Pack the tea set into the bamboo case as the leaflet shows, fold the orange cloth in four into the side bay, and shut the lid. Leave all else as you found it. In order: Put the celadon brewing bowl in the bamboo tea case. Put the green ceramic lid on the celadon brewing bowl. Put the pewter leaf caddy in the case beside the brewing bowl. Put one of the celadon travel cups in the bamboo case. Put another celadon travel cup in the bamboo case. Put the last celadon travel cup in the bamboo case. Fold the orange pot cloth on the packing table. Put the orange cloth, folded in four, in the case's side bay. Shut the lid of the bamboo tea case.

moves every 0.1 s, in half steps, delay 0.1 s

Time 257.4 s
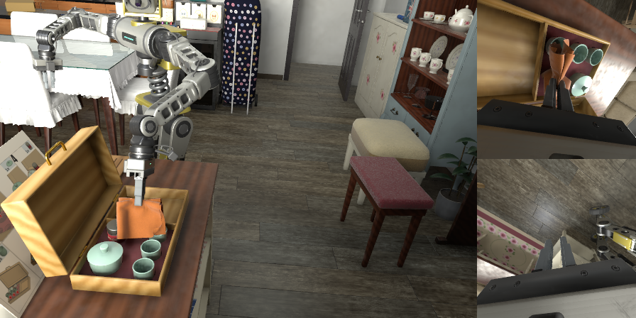C529 R293638647493599493573510567016e306572722 L439652453498591458495458410005e478579532

L503536550490500502500
L503534550492500502500
L503532550492500500500
L503530550494500500500
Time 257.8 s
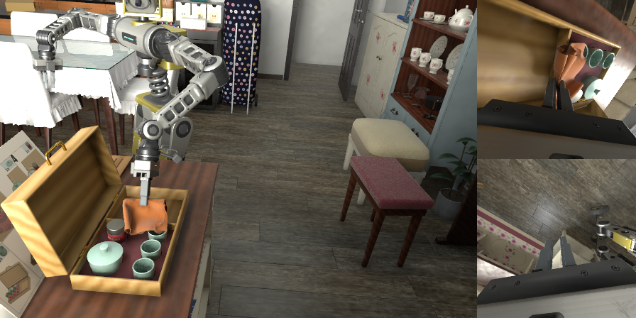C529 R293638647493599493573510567016e306572722 L440660464497587452496451413005e485578536

L503528548494500500500
L503526548494500500500
L503526548494500500500
L501524544494500500500
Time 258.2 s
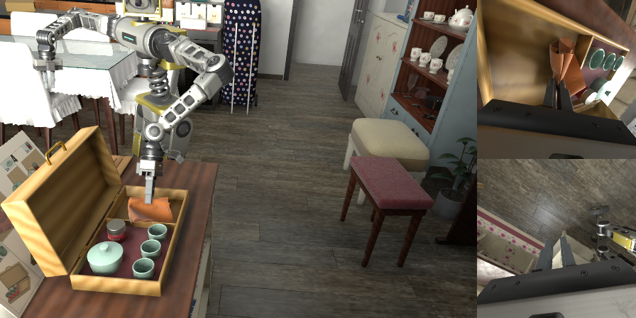C529 R293638647493599493573510567016e306572722 L440667476497585447496447415005e489577539

L503526540
L503528536
L501526530500500500515
L502516518
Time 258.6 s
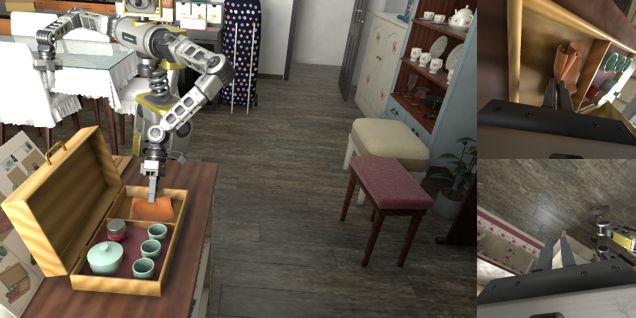C529 R293638647493599493573510567016e306572722 L441672483497584446496446416006e489577539

L500506506
hold
L500496500
L500478510
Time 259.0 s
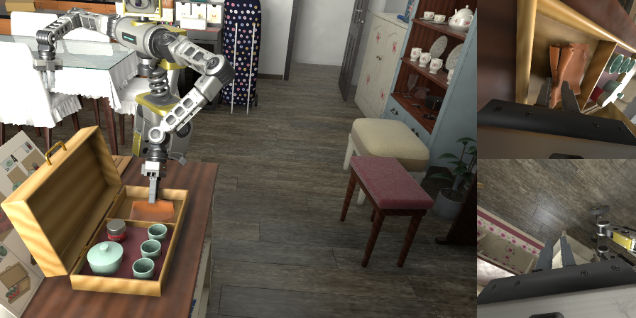C529 R292638647493599493573510567016e306572722 L441673484497584446496446416020e489578539

L502456520
L503446524500494502500
L502446520504486504503
L500458508512464510500
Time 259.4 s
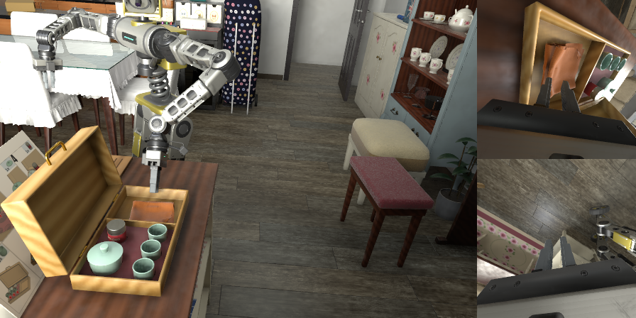C529 R293638647493599493573510567016e306572722 L441664488498584446499446416020e493574543

L502470496518444516500
L500482490520436518500
L500486490522434518503
L500486490522434518500
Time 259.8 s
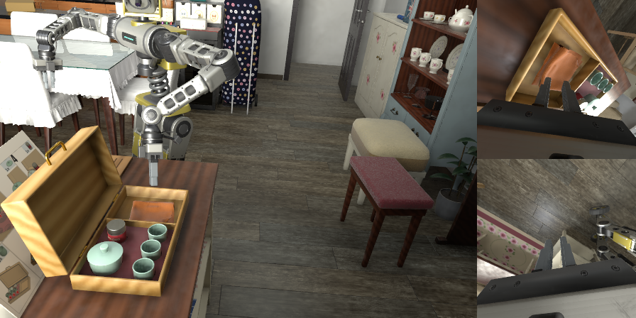C529 R292638647493599493573510567016e306572722 L442657487508592461545461419026e492574542

L498486490522434518500
L498486490522434518500
L496486490522434516504
L496486490520434516500
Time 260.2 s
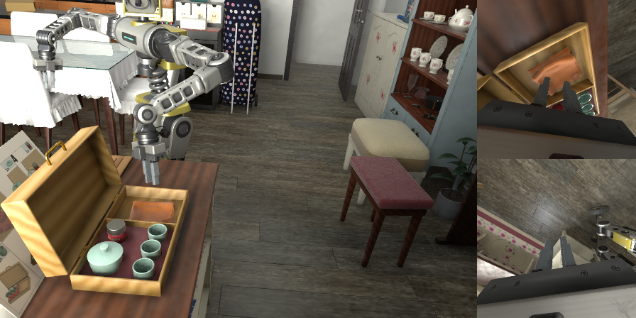C529 R292638647493599493573510567016e306572722 L441655486510597479579479442030e489575539

L494486490520434518500
L494486488520436518500
L496484488518442516500
L496490492512464510500
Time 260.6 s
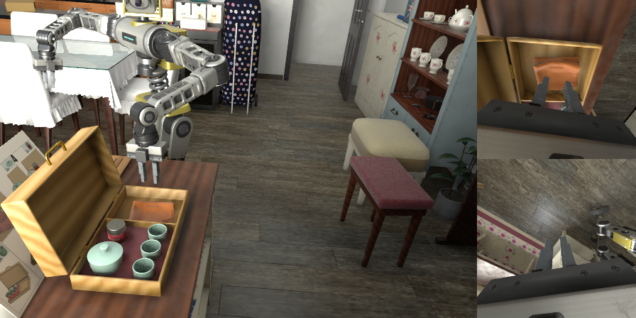C529 R292638647493599493573510567016e306572722 L440651483501600498599498490030e485577536

L498496498504488504503
L500500500500500500500
hold
hold
hold
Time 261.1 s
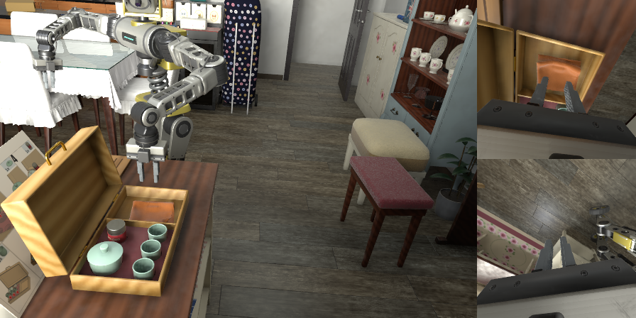C529 R292638647493599493573510567016e306572722 L440651483500600500600500495033e484577536

L502528504500500500523
L504556508500500500540
L506572510500500500526
L504572510500500500515
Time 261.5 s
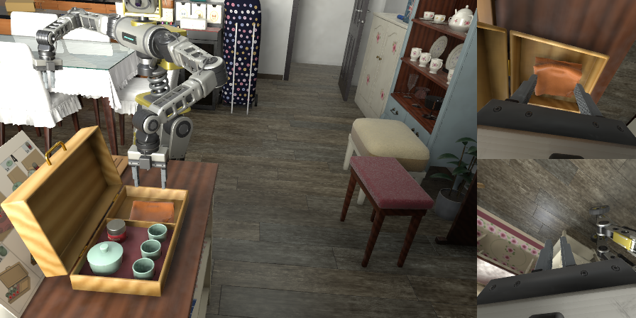C529 R292638647493599493573510567016e306572722 L440658484500600500600500495082e484578535

L504560506
L502544502
L500534502
L500532502
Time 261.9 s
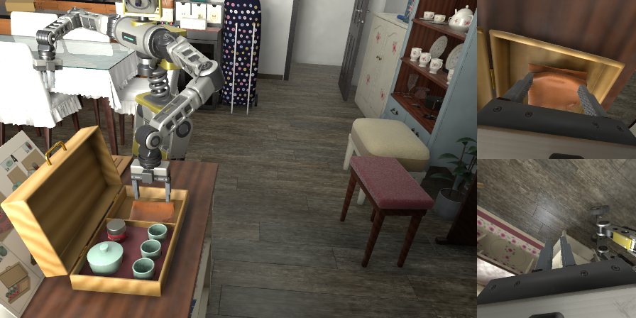C529 R292638647493599493573510567016e306572722 L441670485500600501600500495088e481581534

L500530500
L502524498500500500497
L502492494500502500509
L502460490500506500490
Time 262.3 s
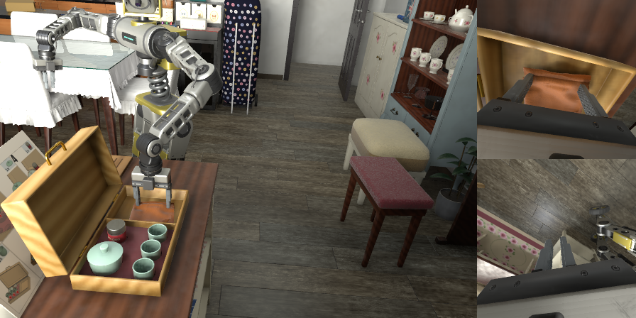C529 R292638647493599493573510567016e306572722 L441676485500600501600500495085e479584533

L507462476500516500500
L511486466500526500460
L513502458500530500460
L513506458500530500465
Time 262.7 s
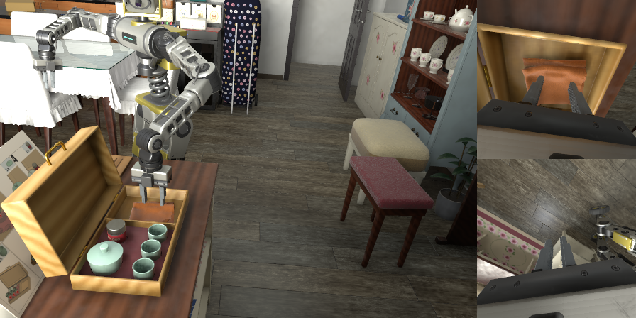C529 R292638647493599493573510567016e306572722 L443670478500600501598500478038e478584532

L513508464500524500500
L513514472498516500494
L510518480498508500500
L510520484500502500495
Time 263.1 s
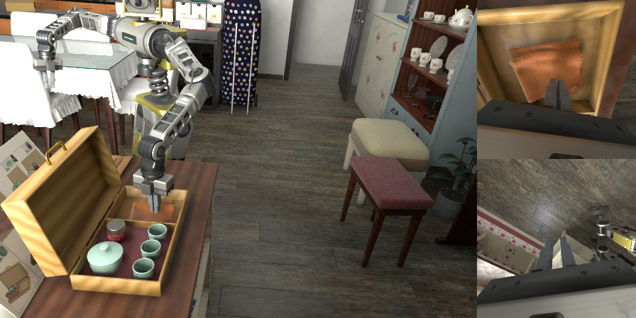C529 R292638647493599493573510567016e306572722 L446672472500600500594500466004e474586531

L510518488
L512516488
L516512488
L518508486
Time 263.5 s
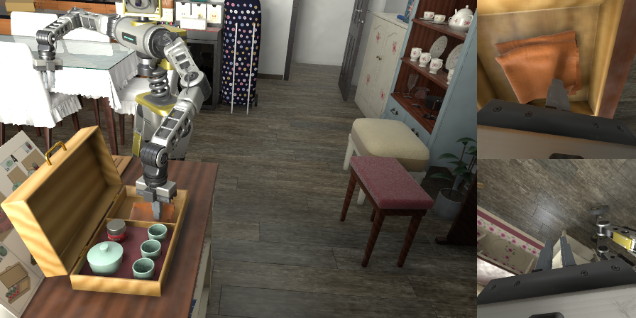C529 R292638647493599493573510567016e306572722 L448676469500600501594500466000e471589530

L520504486
L522502489
L524500489
L522500487
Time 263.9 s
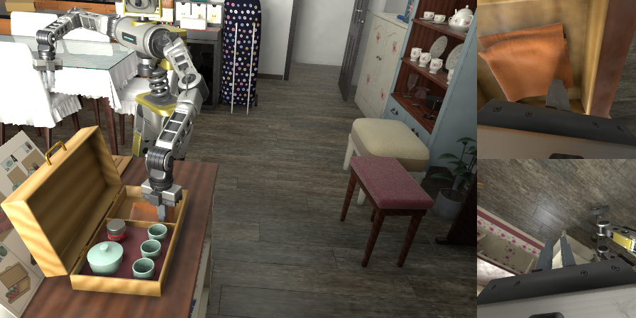C529 R293638647493599493573510567016e306572722 L453677466500600501594500466000e468591530

L522500487
L520498486
L516486490
L508472496500500500510
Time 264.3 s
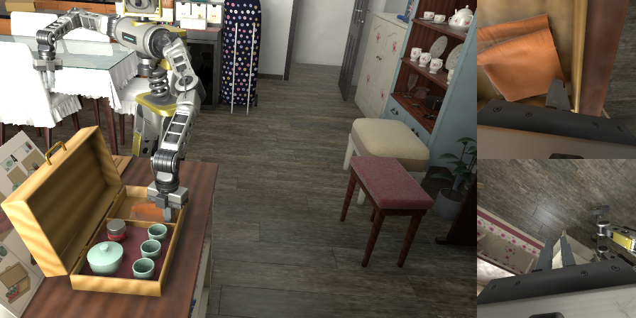C529 R292638647493599493573510567016e306572722 L457676464500600501594500466000e466592529

L496454506500494500508
L482440514500486500511
L464424521500476500500
L453416527500468500524
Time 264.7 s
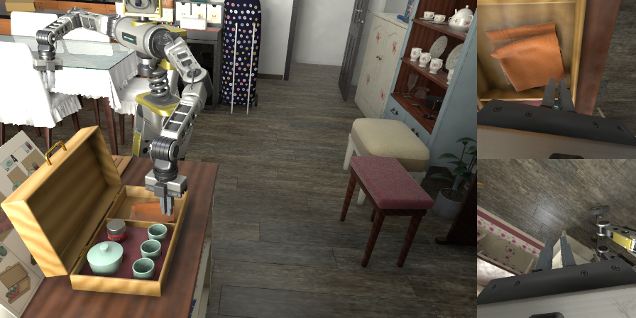C529 R293638647493599493573510567016e306572722 L454663466500600500597500475021e474584531

L453420529500468500500
L459434525500472500500
L476462513502482500500
hold
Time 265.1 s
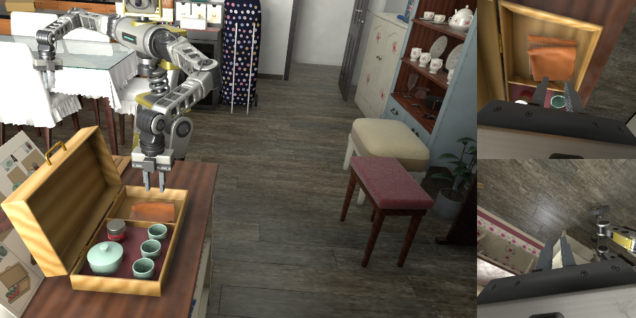C529 R292638647493599493573510567016e306572722 L446650471500600500600500493032e479580533

hold
hold
L476464493496500504500
L450426485490500510500
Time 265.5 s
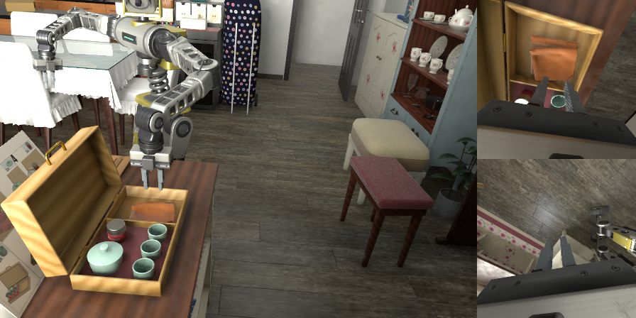C529 R293638647493599493573510567016e306572722 L444647470499600499600501495032e479579533

L432396478486498514500
L423382476486496516500
L413380474486498516500e470480481
L409386474486498518500e458478479
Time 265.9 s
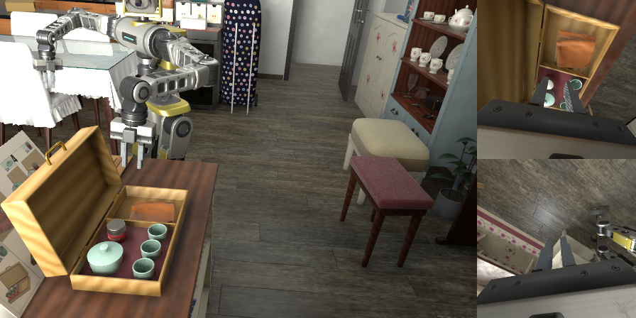C529 R293638647493599493573510567016e306572722 L427623465488599489599512496032e475575530

L405404472486498516500e449484477
L403426472486498516500e441486477
L397456470488498514500e434492479
L395476470488498514500e430494480
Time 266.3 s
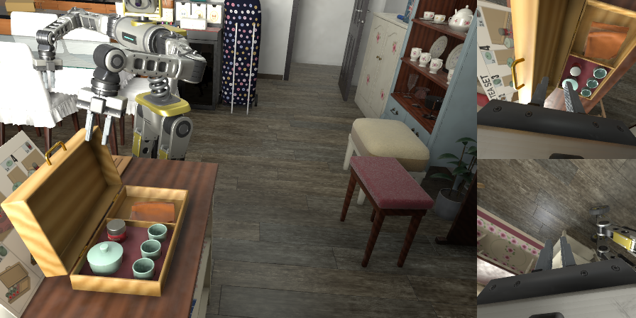C529 R292638647493599493573510567016e306572722 L409607460478595480598522496032e467573527

L401492472490498512500e434494487
L417498476490498510500e442500489
L450500485e466502497
L484502494498500504500
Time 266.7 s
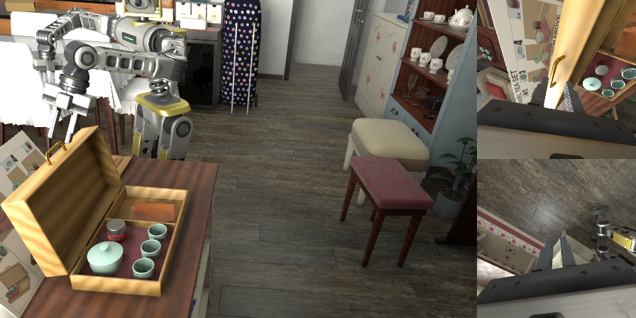C529 R292638647493599493573510567016e306572722 L389605454471592472596529495032e451572523

hold
hold
L494516496
L490530492
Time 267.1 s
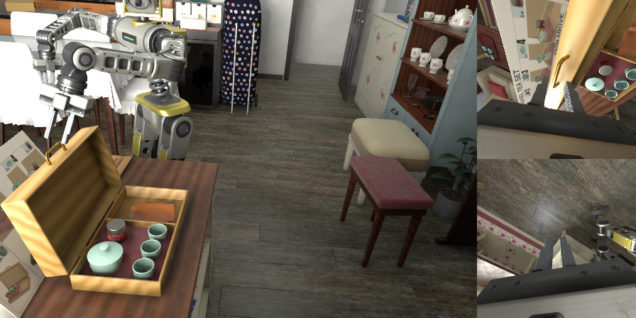C529 R293638647493599493573510567016e306572722 L389605454470591472595530495032e451572523

L488538488
L490534490500500500475
L492522494
hold
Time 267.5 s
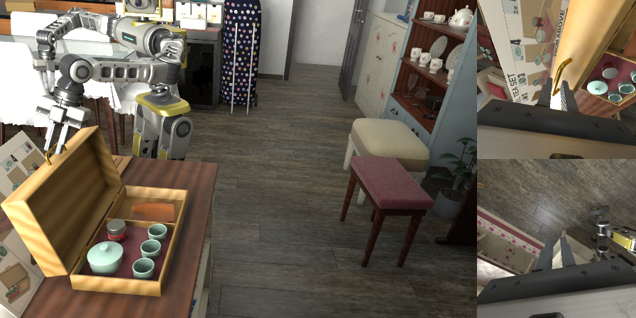C529 R292638647493599493573510567016e306572722 L386612452470591473595530495008e447574523

hold
L508504498
L534496497
L568486496500498498500
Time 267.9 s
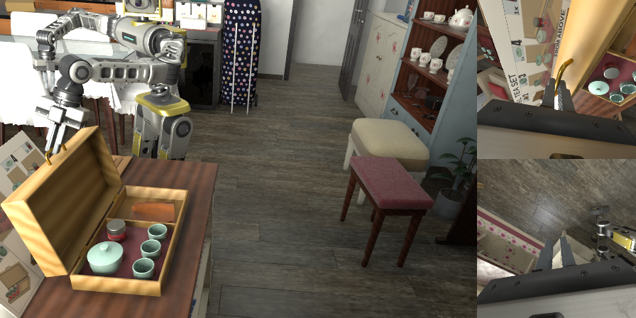C529 R292638647493599493573510567016e306572722 L387612452469591472595530494008e448574523

L592484494
L598490492
L600498492502498494500
L600504492500498492500
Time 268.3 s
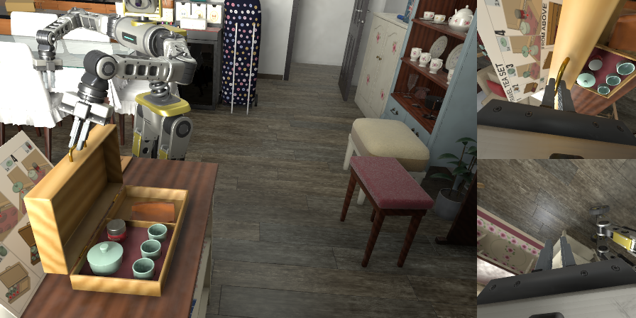C529 R292638647493599493573510567016e306572722 L405608451469591472595530494008e459574524

L600512492500498490500
L600520492500498488500
L596528494500500488500
L594534494500500488500
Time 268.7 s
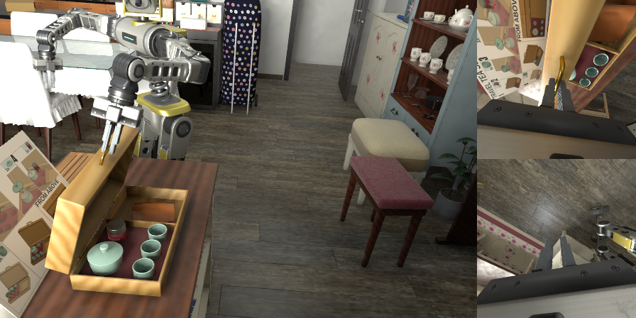C529 R293638647493599493573510567016e306572722 L425611450476593471597524495008e470574528

L590540494500500490500
L586546494500500490500
L582552494500500490500
L576556494500500490500
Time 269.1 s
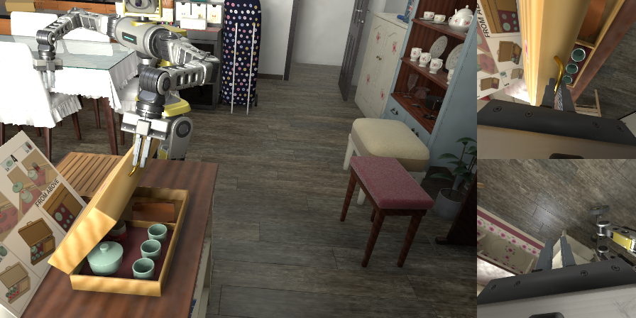C529 R293638647493599493573510567016e306572722 L444619449483594472598517495008e478575531

L572562496498500490500
L566564496498502490500
L558566495498502490500
L546562497498502490500
